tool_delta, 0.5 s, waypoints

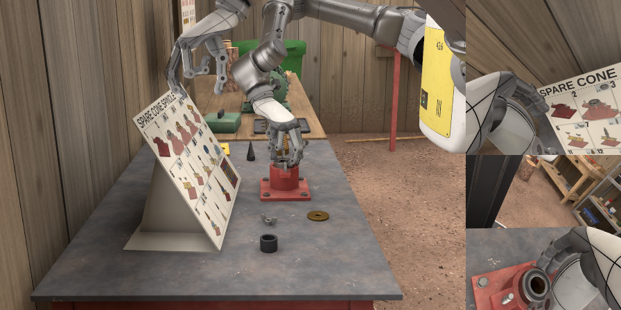R 113 385 1250, 0 100 0, 61 0 -79, 51, tips 13 17 134, 26 84 136, 7 84 135, -11 46 60. L -67 167 995, 1 100 1, 95 -1 31, 54, tips 13 -16 134, 25 -86 136, 7 -86 135, -11 -44 72. Base. Camera 474, -1 29 96, 100 3 0

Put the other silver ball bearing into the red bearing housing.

R500500494500501501502t500499500i499501500m500502500r501497510 L499501499500500500499t500500500i501499500m500500500r500500499 B500500500
